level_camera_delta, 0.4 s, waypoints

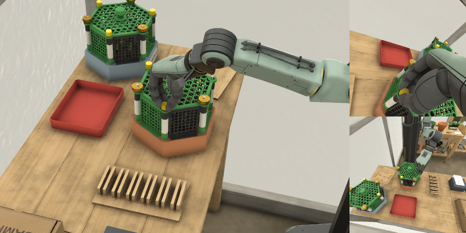R 0 852 1008, -6 100 1, -68 -5 73, 6, tips 21 42 148, 31 68 149, 8 66 148, -13 52 68. Camera 1038, 2 67 75, 100 -3 0

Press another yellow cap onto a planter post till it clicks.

R500515499500500499494t501524491i497489496m499489495r500500500
